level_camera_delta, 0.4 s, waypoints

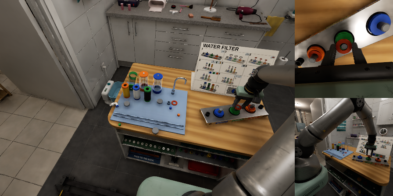R 498 631 472, 0 100 -1, -98 0 22, 36. Base. Camera 713, 0 77 64, 100 0 0

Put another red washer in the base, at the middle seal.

R499522500500500500495 B500500500
